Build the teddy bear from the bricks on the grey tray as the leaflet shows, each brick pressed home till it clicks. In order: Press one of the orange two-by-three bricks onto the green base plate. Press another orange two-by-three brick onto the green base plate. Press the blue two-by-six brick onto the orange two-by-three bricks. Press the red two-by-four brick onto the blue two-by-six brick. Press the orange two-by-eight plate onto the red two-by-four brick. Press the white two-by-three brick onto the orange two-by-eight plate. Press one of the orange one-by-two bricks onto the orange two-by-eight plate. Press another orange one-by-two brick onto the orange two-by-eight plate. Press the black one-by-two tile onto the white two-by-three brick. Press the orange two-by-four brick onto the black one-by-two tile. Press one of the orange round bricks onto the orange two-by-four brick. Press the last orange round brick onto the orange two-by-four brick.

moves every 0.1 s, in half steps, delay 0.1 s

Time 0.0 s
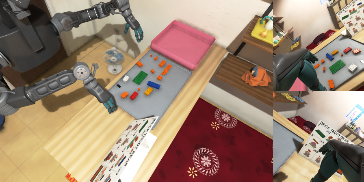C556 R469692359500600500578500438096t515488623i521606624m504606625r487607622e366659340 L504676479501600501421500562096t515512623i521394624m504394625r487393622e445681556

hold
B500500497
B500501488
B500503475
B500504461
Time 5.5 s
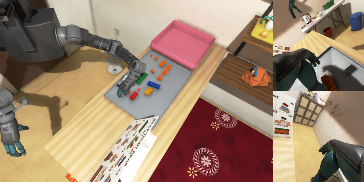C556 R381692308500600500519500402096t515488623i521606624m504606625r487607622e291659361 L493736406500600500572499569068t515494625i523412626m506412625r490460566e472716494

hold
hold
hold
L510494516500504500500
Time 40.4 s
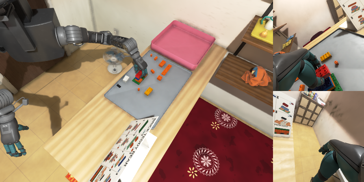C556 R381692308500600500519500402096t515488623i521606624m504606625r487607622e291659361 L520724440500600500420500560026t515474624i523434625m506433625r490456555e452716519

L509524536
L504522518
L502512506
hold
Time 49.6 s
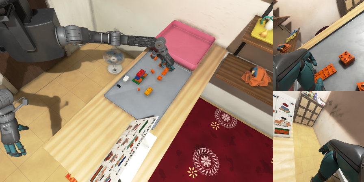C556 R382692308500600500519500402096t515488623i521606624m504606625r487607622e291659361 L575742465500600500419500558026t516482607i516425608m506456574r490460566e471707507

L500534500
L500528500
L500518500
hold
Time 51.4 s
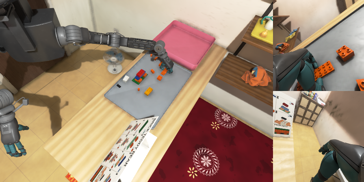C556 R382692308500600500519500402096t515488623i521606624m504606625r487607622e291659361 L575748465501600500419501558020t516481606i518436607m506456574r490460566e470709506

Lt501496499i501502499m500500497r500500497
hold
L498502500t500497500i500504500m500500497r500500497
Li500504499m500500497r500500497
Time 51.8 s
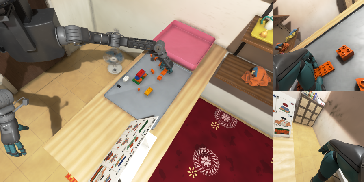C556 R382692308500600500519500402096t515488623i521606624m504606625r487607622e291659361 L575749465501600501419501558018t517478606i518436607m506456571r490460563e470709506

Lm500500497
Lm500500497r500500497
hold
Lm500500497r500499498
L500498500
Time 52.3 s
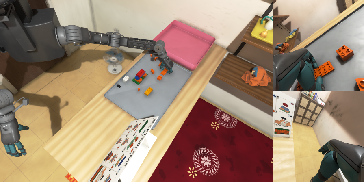C556 R382692308500600500519500402096t515488623i521606624m504606625r487607622e291659361 L575748465501600501419501558017t516478607i518435607m506456567r490460559e470709506

L500492500
L500484500m500499499r500499499
L500476500
L500470500
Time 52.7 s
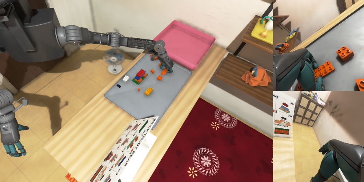C556 R381692308500600500519500402096t515488623i521606624m504606625r487607622e291659361 L575746465501600501419501558017t516478607i518435608m506456565r490458558e470709506

L500468500
L500476500
hold
hold
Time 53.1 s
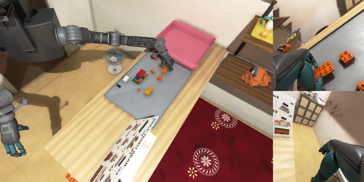C556 R382692308500600500519500402096t515488623i521606624m504606625r487607622e291659361 L575741465501600501419501558018t516478607i518435608m506455565r490458558e471707507

hold
L498482498e502490506
L490464494e500486512
L466454485500500502500
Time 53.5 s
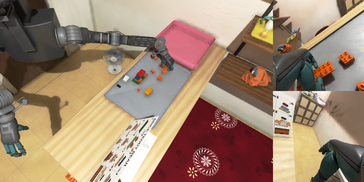C556 R381692308500600500519500402096t515488623i521606624m504606625r487607622e291659361 L574739465501600501419500558018t516478607i518435608m506455565r490458558e471707507

L439460477
L417468468500500504500
L409474464500500506500
L405478462500500508500
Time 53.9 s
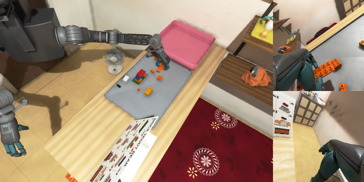C556 R381692308500600500519500402096t515488623i521606624m504606625r487607622e291659361 L561732460500600501419499558018t516478607i518435608m506455565r490458558e466708512

L405480460
L403484460498500506500
L403486460498500508500e468510521
L407488462500500508500
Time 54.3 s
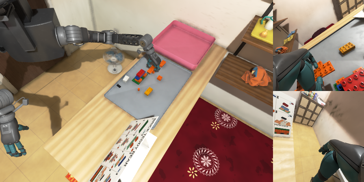C556 R381692308500600500519500402096t515488623i521606624m504606625r487607622e291659361 L542728452496600500419497558018t517478607i518435608m506455565r490458558e458712517

L411490464500500508500
L423496468
L437502474
L460512483500500502500
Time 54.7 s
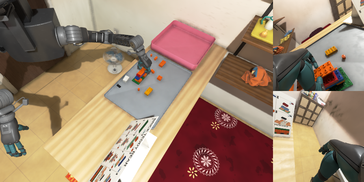C556 R381692308500600500519500402096t515488623i521606624m504606625r487607622e291659361 L525726445492600501419493558018t517478607i518435608m506455565r490458558e453714520

L476518491
L490514496
L496506498500500502500
hold
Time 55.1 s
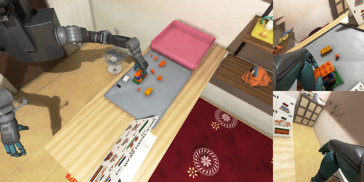C556 R381692308500600500519500402096t515488623i521606624m504606625r487607622e291659361 L520729444492600501419493558018t517478607i518435608m506455565r490458558e450716520

hold
hold
L500504500t499498498i501505498
L500510500500502500500
L500512500
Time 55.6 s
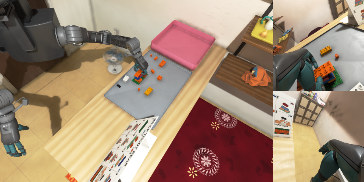C556 R381692308500600500519500402096t515488623i521606624m504606625r487607622e291659361 L520729444491600501419492558018t516478607i518435608m506455565r490458558e450716520

L500510500
L500508500
L500506500500500502500
hold
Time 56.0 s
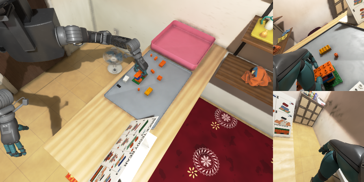C556 R381692308500600500519500402096t515488623i521606624m504606625r487607622e291659361 L520731444491600501419492558018t516478607i518435608m506455565r490458558e449716520

L500502502
hold
hold
L500506500
L500510500
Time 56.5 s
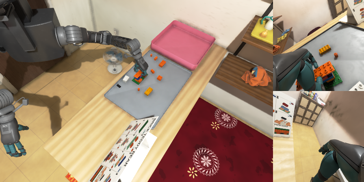C556 R382692308500600500519500402096t515488623i521606624m504606625r487607622e291659361 L520732444490600501419492559018t516478607i518435608m506455565r490458558e449716520

L498510502
hold
L500504500
L502502500
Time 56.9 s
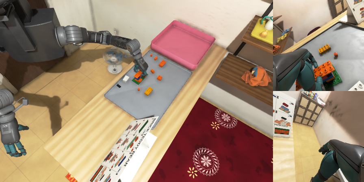C556 R382692308500600500519500402096t515488623i521606624m504606625r487607622e291659361 L520732444490600501419492558017t516477606i518436607m506455565r490458558e449717520

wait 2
L500502500t499499500i500503500
Li500501500
Lt500501500i500499500
L500502500t500503500i500497500
Lt499505500i500495499
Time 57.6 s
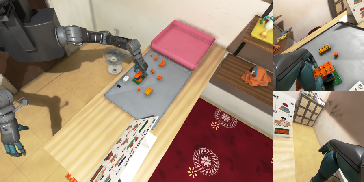C556 R382692308500600500519500402096t515488623i521606624m504606625r487607622e291659361 L520732444490600501419492558018t516478606i518435607m506455565r490458558e449717520

Li500496500
Lt500501500i499494500m500501503r500501502
Lt501498500m500501505r500501505
Lm500500506r500501506
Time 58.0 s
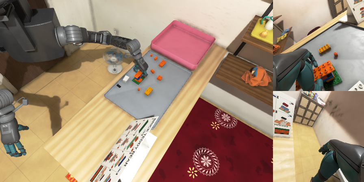C556 R381692308500600500519500402096t515488623i521606624m504606625r487607622e291659361 L520732444490600501419491558025t515482606i518430607m506455565r490458558e449717520

Li499498500m500500506r500501505
L500498500r500501504
L500490500m500501503
L500480500
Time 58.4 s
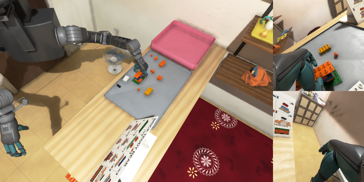C556 R381692308500600500519500402096t515488623i521606624m504606625r487607622e291659361 L520732444490600501419492558024t516480606i516426607m506456573r490460565e449717520

L500474500m500500501
L500474500
L500484500
hold
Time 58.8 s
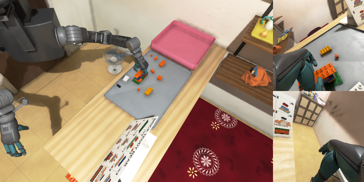C556 R382692308500600500519500402096t515488623i521606624m504606625r487607622e291659361 L520728444490600501419492559024t516480606i516426607m506457574r490460566e451716520

hold
L502500502500500498500t501495500i501504500
L502502504500502496500
L502502506500502494500i500504500
L502502506500502494500t500498500i500504501
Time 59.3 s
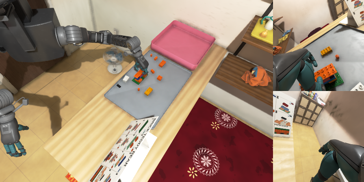C556 R382692308500600500519500402096t515488623i521606624m504606625r487607622e291659361 L521727444492600501419493559019t517477606i517429607m506456574r490460566e451716520

L502502506500502494500i500504501
L502502506498502496500t500498500i501505500
L502502506498502496500t500497500i501505500
L502502506500502496500t500497500i500505500
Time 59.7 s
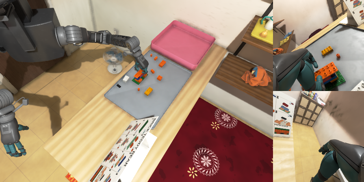C556 R382692308500600500519500402096t515488623i521606624m504606625r487607622e291659361 L521728445495600500420496560014t517474606i517434608m506456574r490460566e449716521

L502500506500502494500t500497500i500505500
L502500506500502494500t500497500i500505500
L502502508500502496500t501497500i501505500
L502504508500502496500t501497500i501505500
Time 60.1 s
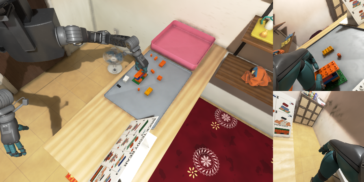C556 R382692308500600500519500402096t515488623i521606624m504606625r487607622e291659361 L522728446499600500421499561008t517470606i518440608m506456574r490460566e447717522

L502508504t500497500i501505500e494496508
L500512500t500496500i501505500e494498506
L498518500i500505500
L496524502502500502500t500496500
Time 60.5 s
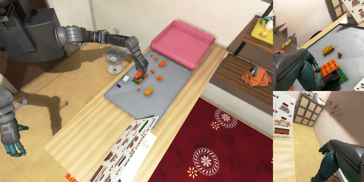C556 R381692308500600500519500402096t515488623i521606624m504606625r487607622e291659361 L522729447501600500421501562000t518466607i519446608m506456574r490460566e445717523

L492530504502500504500t500496500i500502500
L490536506504500506500
L488540508t499497501
L486544508504500506500t499497501
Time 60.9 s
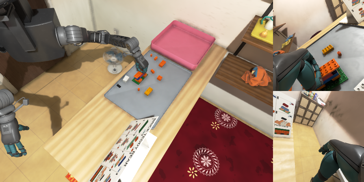C556 R382692308500600500519500402096t515488623i521606624m504606625r487607622e291659361 L523731447501600500421500562000t518462605i520449605m506456574r490460566e444717523

hold
hold
L488532506
L492518504502500502500
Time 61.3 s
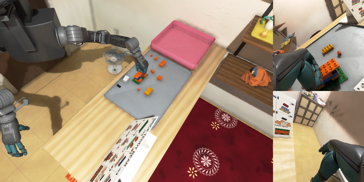C556 R383692308500600500519500402096t515488623i521606624m504606625r487607622e291659361 L522731447500600500421500562000t518461604i520449604m506456574r490460566e444717523

L494504504500500500500i499496504
L498486502500500498500t500498499i500500501
L500466500t501489493i502510495m500500497r500499498
L502448498t503481486i504518487r500500497
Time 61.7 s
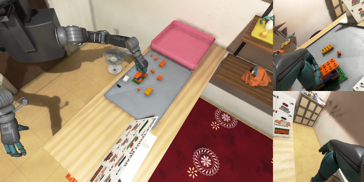C556 R381692308500600500519500402096t515488623i521606624m504606625r487607622e291659361 L522730447500600500421500562000t518460606i519447607m506456574r490460566e445717523

L502460498t503480485i504519486m500500497r500500497
L500484500t503479485m500500497r500500497
Lm500500497r500500497
Li504519485m500500497r500500497
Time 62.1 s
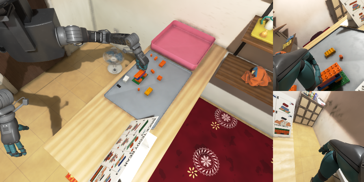C556 R382691308500600500519500402096t515488623i521606624m504606625r487607622e291659361 L522723447500600500421500562000t518459605i520449606m506456571r490460562e448716522

Lt504479484m500500497r500500497
Lt503481489i504518489
Lt502491500i500502507m499502510
Lt501514516i499478519m498494534r500500502
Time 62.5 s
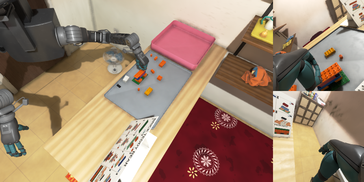C556 R382692308500600500519500402096t515488623i521606624m504606625r487607622e291659361 L522723447500600500421500562000t518459606i520449607m506456567r490460559e448716522

L500500500t493542518i502452518m499459555r500500505
Lt497550512i503452508m499444546r500501506
Lt499537501i505467498m499450523r500500505
Lt502520496i503486497m503471503
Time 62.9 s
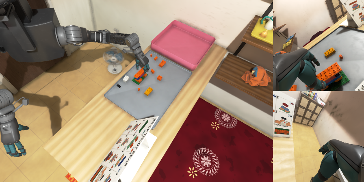C556 R382692308500600500519500402096t515488623i521606624m504606625r487607622e291659361 L522723447500600500421500562063t513494627i520407627m503425622r490460563e448716522

Lm502486499
Lt499504499
hold
Lt500499500
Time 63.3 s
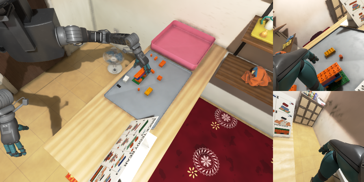C556 R382692308500600500519500402096t515488623i521606624m504606625r487607622e291659361 L522723447500600500421500562096t515513623i523395624m506394625r490460566e448716522

L490498498500510500500t500488502i500513501m500512500
L470496493500526500500
L452494489500546500500t500485501i500512500m500512500
L444494487500564500500t500496501i500498500m500501500
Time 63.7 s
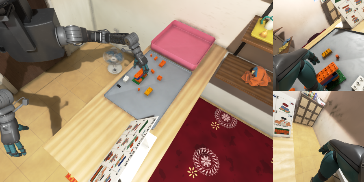C556 R382692308500600500519500402096t515488623i521606624m504606625r487607622e291659361 L517722446501600500433500574079t515500625i523408626m506406625r490460566e447716523

L444496487500574500500t501482501i500506501m500508500r500500498
L448498487500578500500t500497500i501504500m500505500r500500501
L450500487500578502500t500502499i501501499r500500501
L450502487500578502500t500505499i500500499
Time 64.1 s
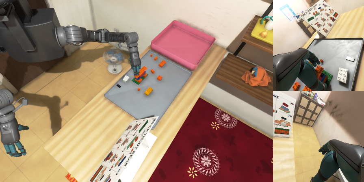C556 R381692308500600500519500402096t515488623i521606624m504606625r487607622e291659361 L507722444502600500472500596064t515491626i524412626m506411625r490460565e446715524

L450510487500578502500t500491499i499504500m500507499r500500499e520488498
L450522489500578502500t500499500i500502500m500501500r499500500
L460536491500570502500t500490499i500506500m500505499r500500499
L474550495500558502500t500506500i500498500m500496501r500500501
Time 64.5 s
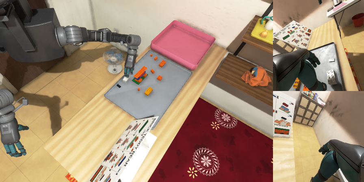C556 R382692308500600500519500402096t515488623i521606624m504606625r487607622e291659361 L497725442501600500526500597061t515490625i523413626m506415625r490460566e450713523

L486554496500540500500i500498500m500497500
L494548500500520500500
L498534500
hold
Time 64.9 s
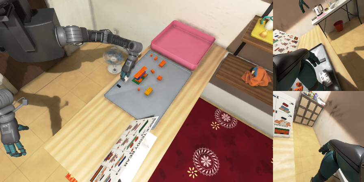C556 R382692308500600500519500402096t515488623i521606624m504606625r487607622e291659361 L495734441501600500548500588068t515494625i524412626m506412625r490460566e451714522

hold
hold
hold
L500526500t500496500i500505500m500506500
